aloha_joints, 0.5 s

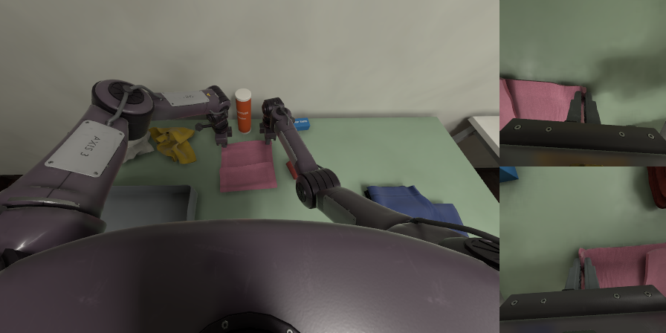R joints 38 -9 -11 46 -4 -87 -76, 616 -88 26, -3 0 -100, -100 -5 3, 5. L joints 83 8 -126 50 -55 15 53, 597 123 26, 3 0 -100, 100 5 3, 5. Torso joints 785. Base. Head 0 62. Camera 124 0 697, 46 0 -89, 0 -100 0
[1.448, 0.135, -2.198, 0.877, -0.957, 0.265, 0.930, 0.04, 0.670, -0.151, -0.184, 0.810, -0.063, -1.517, -1.322, 0.05, 0.785, 0.000, 0.000, 0.000, 0.001, 1.082]

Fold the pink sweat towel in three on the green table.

[1.606, 0.410, -2.118, 1.478, -0.954, -0.083, 1.103, 0.00, 0.328, -0.046, -0.316, 1.468, -0.049, -1.613, -1.232, 0.00, 0.786, 0.000, 0.000, 0.000, 0.000, 1.082]
